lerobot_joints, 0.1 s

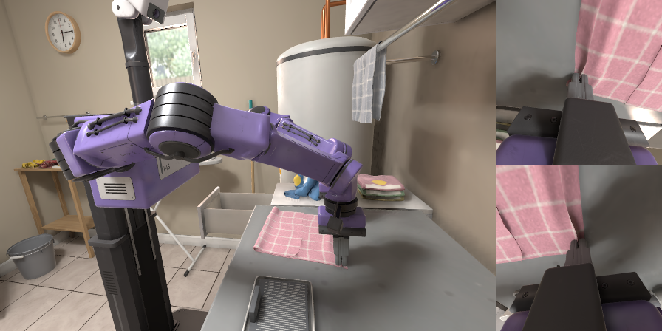R joints 106 19 51 72 -45 -74 -22, 603 -139 864, 4 0 -100, 100 -9 4, 2. L joints 97 8 61 57 -46 -82 -28, 623 65 864, 5 0 -100, -100 9 -4, 3. Torso joints 733. Base. Camera 508 -629 1222, -22 94 -25, 98 21 -6
{"right_j1.pos": 105.6, "right_j2.pos": 19.5, "right_j3.pos": 51.0, "right_j4.pos": 72.2, "right_j5.pos": -44.8, "right_j6.pos": -73.7, "right_j7.pos": -22.0, "right_grip.pos": 2, "left_j1.pos": 97.3, "left_j2.pos": 8.3, "left_j3.pos": 60.8, "left_j4.pos": 56.9, "left_j5.pos": -46.2, "left_j6.pos": -82.2, "left_j7.pos": -27.7, "left_grip.pos": 3, "t1.pos": 732.9, "forward.pos": 0.0, "left.pos": 0.0, "turn_left.pos": 0.0}

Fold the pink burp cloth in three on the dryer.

{"right_j1.pos": 111.8, "right_j2.pos": 22.4, "right_j3.pos": 47.8, "right_j4.pos": 84.9, "right_j5.pos": -58.2, "right_j6.pos": -64.0, "right_j7.pos": -13.3, "right_grip.pos": 0, "left_j1.pos": 102.8, "left_j2.pos": 14.2, "left_j3.pos": 58.6, "left_j4.pos": 72.4, "left_j5.pos": -58.4, "left_j6.pos": -71.1, "left_j7.pos": -20.5, "left_grip.pos": 0, "t1.pos": 734.0, "forward.pos": 0.0, "left.pos": 0.0, "turn_left.pos": 0.0}
